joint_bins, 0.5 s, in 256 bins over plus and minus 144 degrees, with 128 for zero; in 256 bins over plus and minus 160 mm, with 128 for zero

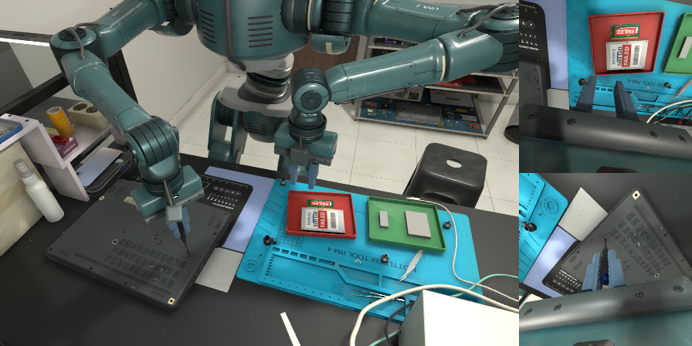R joints 85 3 -97 66 -90 82 6, 509 29 126, -2 0 -100, 83 -55 -1, 10. L joints 100 61 -112 132 -94 78 -112, 328 224 150, -1 0 -100, 4 100 0, 28. Torso joints 411. Base. Camera 824 327 625, -69 -28 -67, -35 94 -3

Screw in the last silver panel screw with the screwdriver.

128 128 128 128 128 128 185 0 128 128 128 128 128 128 128 65 128 128 128 128
